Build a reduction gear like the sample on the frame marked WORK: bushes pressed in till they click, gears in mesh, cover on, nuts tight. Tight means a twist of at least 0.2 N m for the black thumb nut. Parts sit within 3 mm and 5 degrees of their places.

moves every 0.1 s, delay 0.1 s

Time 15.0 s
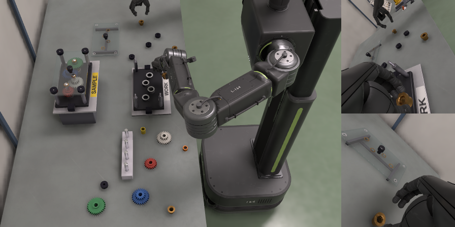C554 R464780592500600500400500493035t513515605i520563606m505563605r491533556l482533550e552715626 L492777494500600500548500412017t513476604i520446605m505447605r492466549l482467544e523721402

L460503456500505500500
L466505467500505500500t500489497r499499499l500499499
L474506478500504500500
L486505488
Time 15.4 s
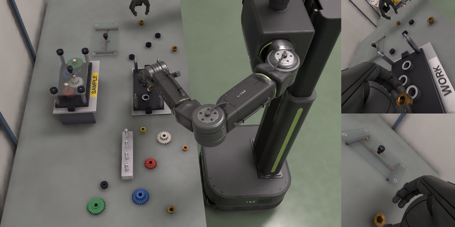C554 R464780592500600500400500493035t513515605i520563606m505563605r491533556l482533550e552715626 L479778479501600500543500410017t513476604i520446605m505447605r492465548l482466543e528721396

hold
L499500498
hold
L501499499500500501500
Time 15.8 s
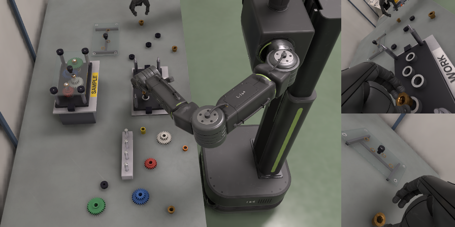C554 R464780592500600500400500493035t513515605i520563606m505563605r491533556l482533550e552715626 L475780476501600500541500409017t513476604i520446605m505447605r491465547l482465542e528722397

hold
hold
hold
L500504500500493500500
L500508501500485500500
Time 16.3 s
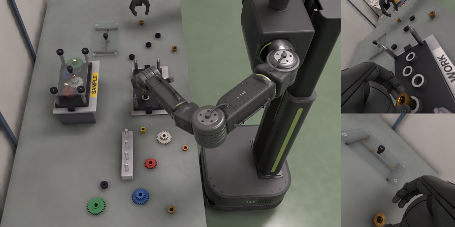C554 R464780592500600500400500493035t513515605i520563606m505563605r491533556l482533550e552715626 L475780476500600500541500409017t513476604i520446605m505447605r491465547l482465542e528722396

L500510501499479501500e498497502
L500508500500479501500e499498501
L500504499500490501500e499498501
L500502499501503500500e499499501
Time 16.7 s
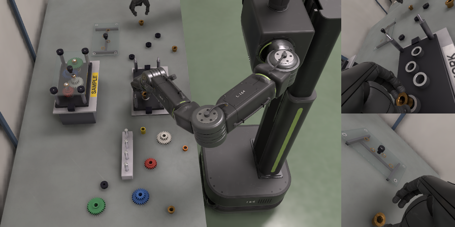C554 R464780592500600500400500493035t513515605i520563606m505563605r491533556l482533550e552715626 L474783476500600500560500420017t513476604i520446605m505447605r491465547l482465542e528722397

L500501500500514500500
L501501501500518500500
L503501502500520500500
L504501501500520500500
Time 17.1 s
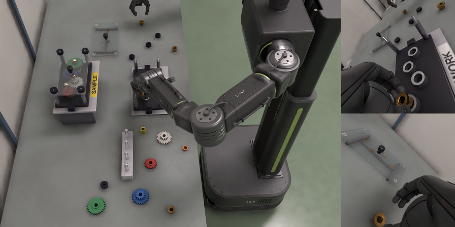C554 R464780592500600500400500493035t513515605i520563606m505563605r491533556l482533550e552715626 L474783477500600500548500413017t513476604i520446605m505447605r491465547l482465542e527722397

L503501499500520500500
L502501498501520500500
L501500498501520500500
L500500498501520500500
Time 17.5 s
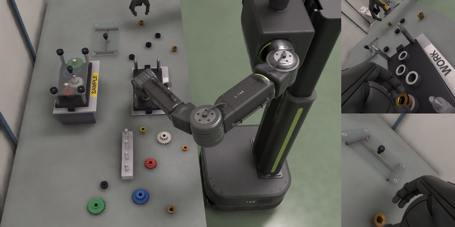C554 R464780592500600500400500493035t513515605i520563606m505563605r491533556l482533550e552715626 L475784476500600500527500404017t512476604i519446605m505447605r491465547l482465542e527724398

L500500500500520500500
L500501500500520500500
L501501501500520500500e491505513
L502501501500520500500
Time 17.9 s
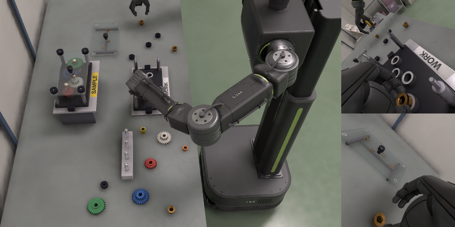C554 R464780592500600500400500493035t513515605i520563606m505563605r491533556l482533550e552715626 L475784476500600500504500400017t512476604i519446605m505447605r491465547l482465542e525727401

L502502500500520500500
L502503499500519500500
L501503499500513500500
hold
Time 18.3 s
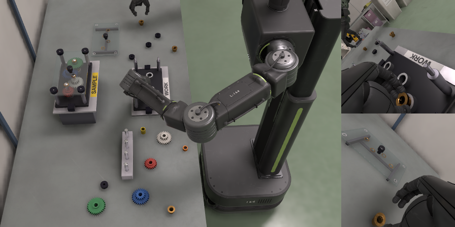C554 R464780592500600500400500493035t513515605i520563606m505563605r491533556l482533550e552715626 L475785476500600500482500402017t512476604i519446605m505447605r491465547l482465542e522728404

hold
hold
hold
L501499499t500494499i500503500m500503499
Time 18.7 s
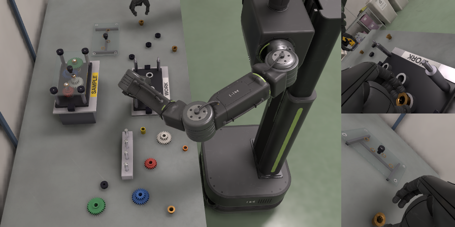C554 R464780592500600500400500493035t513515605i520563606m505563605r491533556l482533550e552715626 L475785477500600500479500402017t512476604i519446605m505447605r491465547l482465542e522729406

L501497499t500501500i500501500m500501500
L501495499i500499500m500499500
L501494499t500501500i500498500m500498500
L501494499t500501500i500497500m500497500
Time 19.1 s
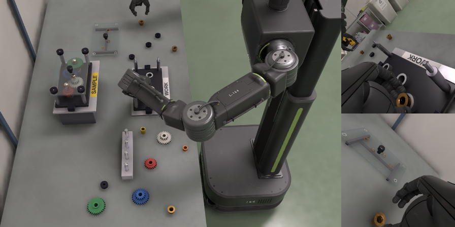C554 R464780593500600500400500493035t513515605i520563606m505563605r491533556l482533550e552715626 L475784476500600500479500402020t512478604i520445605m505445605r491465547l482465542e522729406

L502495499t500502500i500497500m500497500
Lt500504500i500496500m500495500r500500501l500501501
hold
Li500497500r500501505l500501503
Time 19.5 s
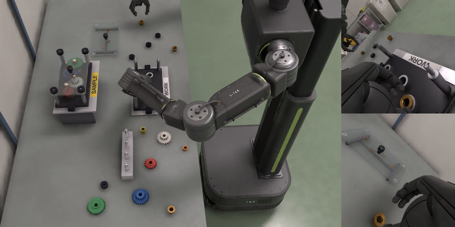C554 R464780593500600500400500493035t513515605i520563606m505563605r491533556l482533550e552715626 L475783476500600500479500402026t512480604i520441605m505441605r491465548l482465543e522728405

Lm501498500r500501504
Ll501501505
Lr500500502
R501505499 Lt500494500i500505500m500506500r500500504l501501504
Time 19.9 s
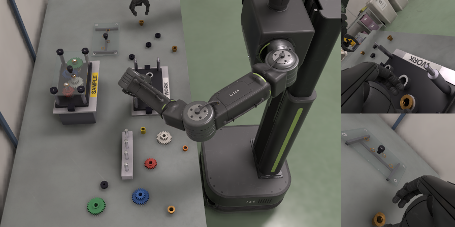C554 R464780593500600500400500493035t513515605i520563606m505563605r491533556l482533550e552715626 L475783476500600500479500402030t512482604i520439605m505439605r491466552l482467547e522728405

R501514498 L501499499500499500500t500488500i500511500m500511500
R501522498 L501499499500498500500i500511500m500512500
R501526499 L501499499500497500500t501495499i500502499m500502499
R501524499 L501500500500496501500t503480493i498509497m499509496r500500498l500500499
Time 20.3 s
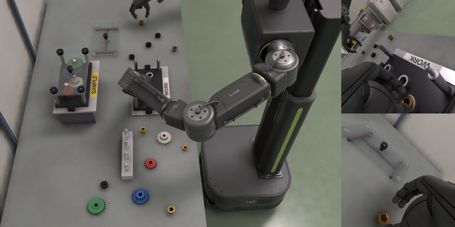C554 R463785592500600500400500493035t513515605i520563606m505563605r491533556l482533550e551715625 L475783476500600500480500402010t512472604i520449605m506449605r491466555l482467550e522728405

R501519499 Lt500498500i500503500m500502500r500501500l500499500
R501512499 L501499500500497500500t501486495i499508498m499508497r500500499l500500499
R501506499 L501499499500497500500t503478486i498513494m499513493r500500498l500500498
L501500499500497500500t500504502i500498501m500499501r500500501l500500501
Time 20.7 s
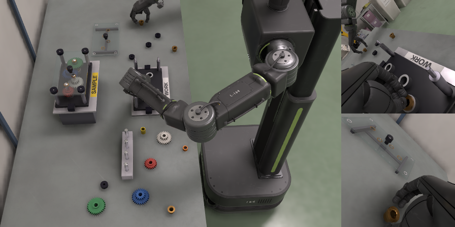C554 R463791592500600500400500493035t513515605i520563606m505563605r491533556l482533550e549716625 L475783477500600500484500401000t513462602i519454604m505455603r491466555l482467549e522728404

L501503499t500501501i500501500m500499501r500500498l500500498
L501505499t499510504i502497501m499496503r500500502l500500502
L501506499i501499501
L501507499
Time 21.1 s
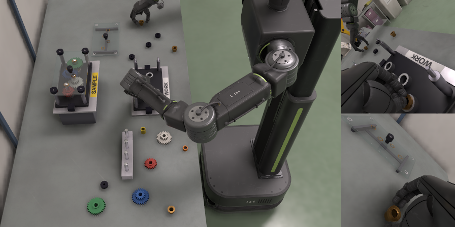C554 R463792592500600500400500493035t513515605i520563606m505563605r491533556l482533550e548717624 L475784476500600500486500401000t513465603i519453604m505454604r491466554l482467549e523728404

L502508499m500498501
L501510498t499505502
L501512498t500506502i501497501
Li501496502m500497502
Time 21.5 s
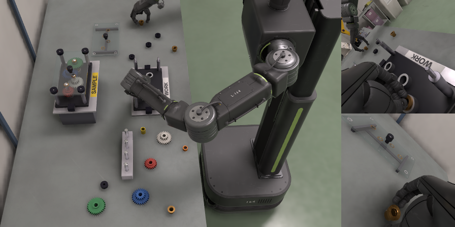C554 R464792592500600500400500493035t513515605i520563606m505563605r491533556l482533550e548717624 L475784477499600500486500401000t513466603i519455604m505454604r491466555l482467550e523729404

Lt500507502i501495502m500496502
L501509497t500507502i501494503e499499501
L501505497t500508502i502492503m500495502
L501500497
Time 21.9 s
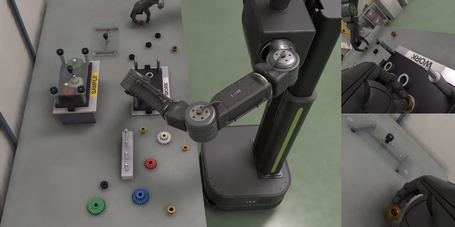C554 R464792592500600500400500493035t513515605i520563606m505563605r491533556l482533550e548717624 L475784477499600500486500401000t512467604i519456604m505453604r491466555l482467550e522728405

L501494497t500509502i502491503m501495503
L501492498500500500500i502490502m501496502
L502493499t500508501
Lt500498499i500501499m500502499
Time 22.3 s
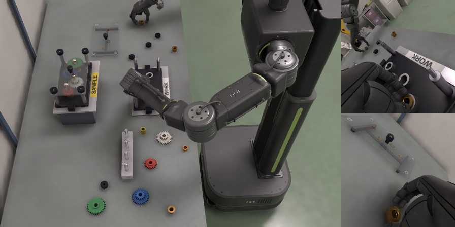C554 R463792592500600500400500493035t513515605i520563606m505563605r491533556l482533550e548717624 L475783476500600500486500401013t512474606i521447607m506449607r491466555l482467550e522727404

Lt500495499i499505499
Lm499503499
hold
Lt500498500
